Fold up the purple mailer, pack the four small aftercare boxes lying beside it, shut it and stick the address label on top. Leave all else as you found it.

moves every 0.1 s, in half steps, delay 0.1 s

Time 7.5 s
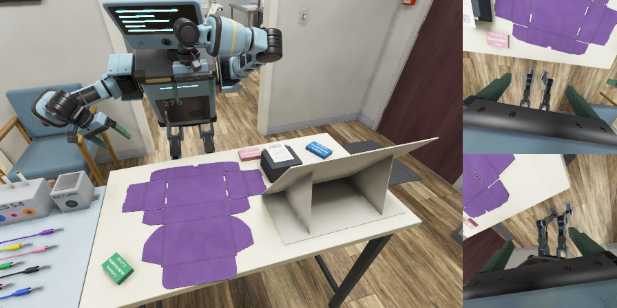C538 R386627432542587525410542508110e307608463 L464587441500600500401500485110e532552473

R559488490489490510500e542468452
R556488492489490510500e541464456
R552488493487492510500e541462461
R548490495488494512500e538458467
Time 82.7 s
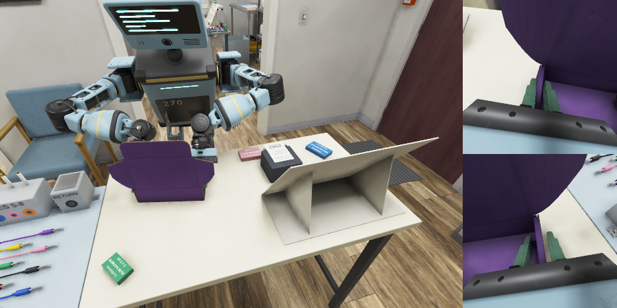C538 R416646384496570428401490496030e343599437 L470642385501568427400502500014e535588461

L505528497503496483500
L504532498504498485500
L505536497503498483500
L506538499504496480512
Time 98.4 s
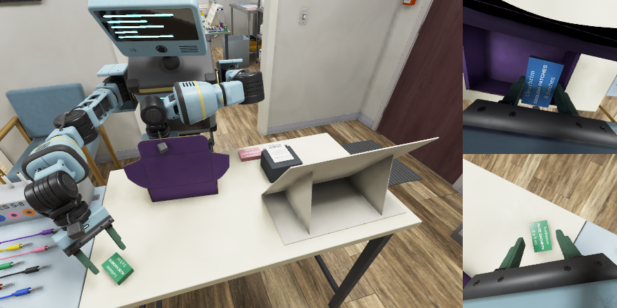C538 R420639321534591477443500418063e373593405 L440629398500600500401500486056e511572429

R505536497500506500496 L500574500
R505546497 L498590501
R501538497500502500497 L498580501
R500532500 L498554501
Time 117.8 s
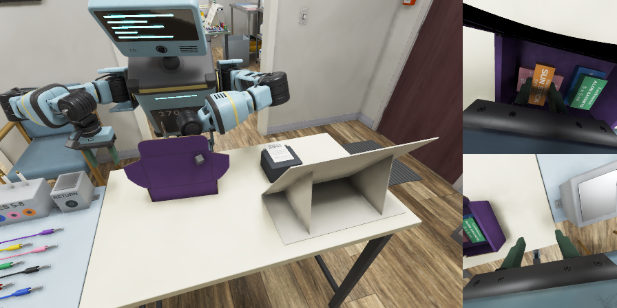C538 R390624397500600500401500484061e319582426 L464644401499600500401499486031e533576435

L500502500
hold
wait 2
L500472500
L500444500
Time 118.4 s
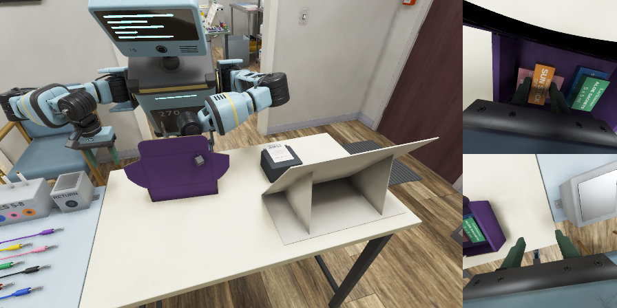C538 R390624397500600500401500484061e319582426 L464645402500600500401500486038e533577434

L500432500
L502434499e499464512
L499428498e494460511
L500424500e495460513
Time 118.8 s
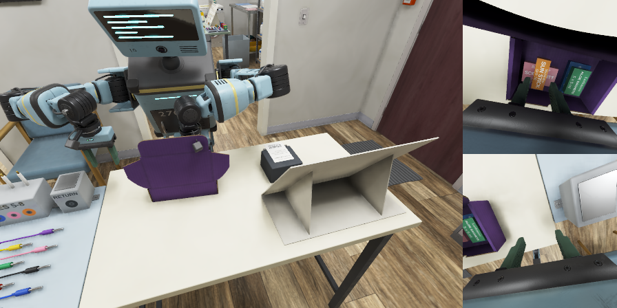C538 R390624397500600500401500484061e319582426 L464630401500600500401500486038e533570436

L500450500e494476507
L500480500e496492502
Le497500499
hold
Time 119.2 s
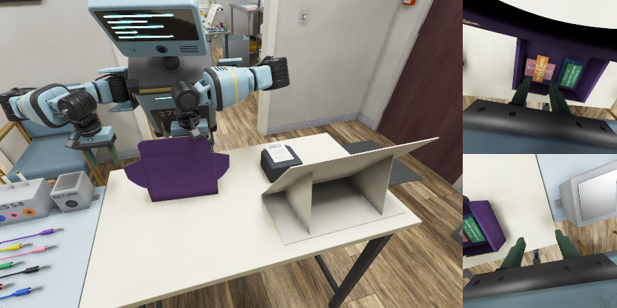C538 R390624397500600500401500484061e319582426 L464620401500600500401500486038e532565438

hold
hold
B499500500
B490501500
B475503501
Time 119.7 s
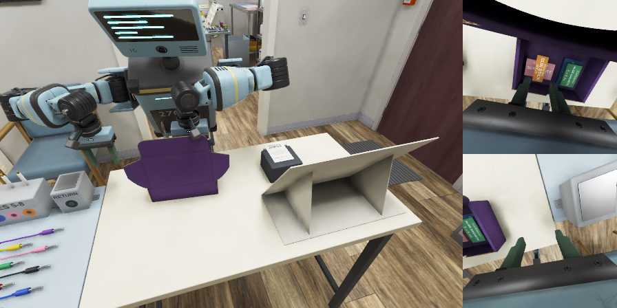C538 R390625397500600500401500484061e319582427 L464621402500600500401500486038e532565438

R499496507500500500500 B461504502
B453504502
B453504502
B462504502
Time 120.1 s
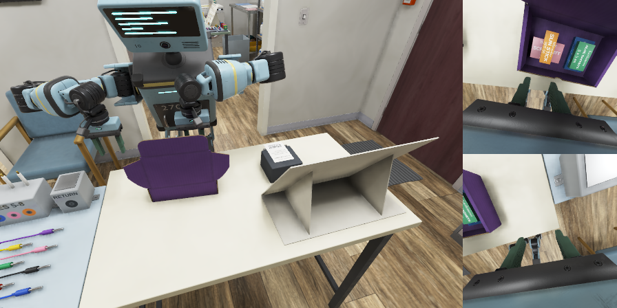C538 R389624415500600500401500484061e319582441 L464620420500600500401500486038e532565454

B478503501
hold
hold
hold
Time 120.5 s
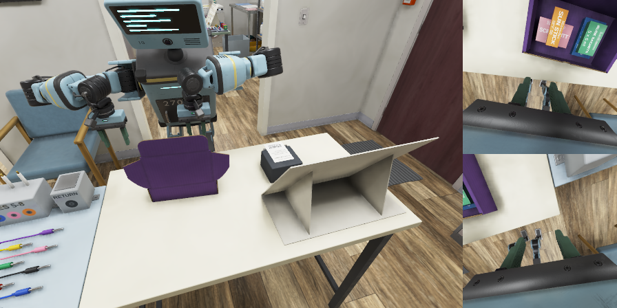C538 R389624423500600500401500484061e319582452 L464620428500600500401500485038e532565465

hold
hold
hold
hold
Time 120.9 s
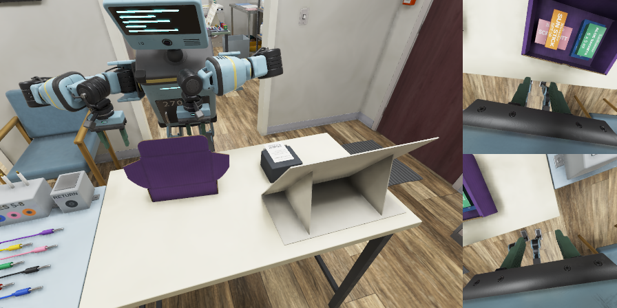C538 R389624422500600500401500484061e319582451 L464620428500600500401500485038e532565465

R516488473491488495488 L520492477490512502510
R534476449482476491500 L539480455479524503500
R543472440478472490500 L548476447476528505500
R542472439478472490500 L546478448478530504500
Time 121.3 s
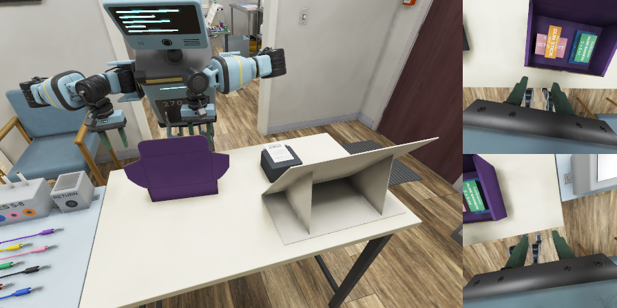C538 R394621415505600492404503472049e321582450 L469618421497599490400497497048e535566466

R539472438477474489500 L544478448477528502500
R539472438477474489500e519490489 L544476448475528503500
R541472441477472489500 L543476449476528505500
R541470441477472489500 L545478450478528504500
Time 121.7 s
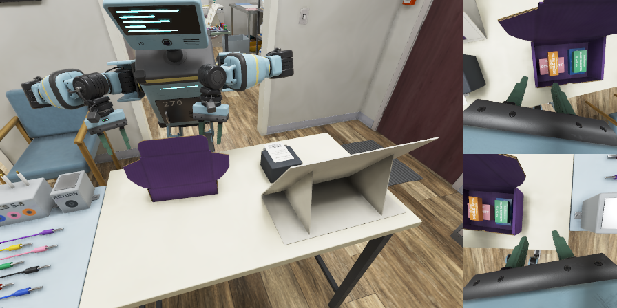C538 R403615401516596478412504452049e326580446 L479613410491596474402496520048e544568471

R540470439477472489500 L544476448475528503500e533510524
R539470442480474490500 L543476449475528503500
R540470444480474490500 L542476452478528504500
R538474449480476490500 L537480456479526503500
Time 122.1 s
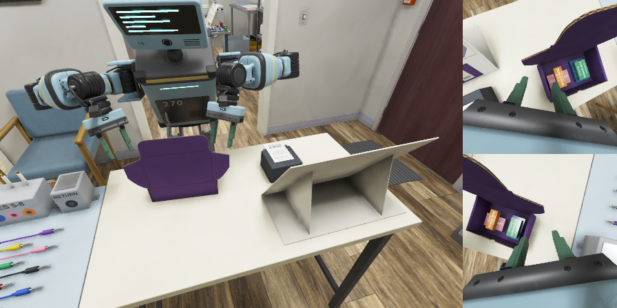C538 R412608388530590468425502434049e331581443 L488607399481590460409499541048e551571475

R524484467486484493500 L524486471486516502500
R507492486 L510494489494506501500
R501496497
hold
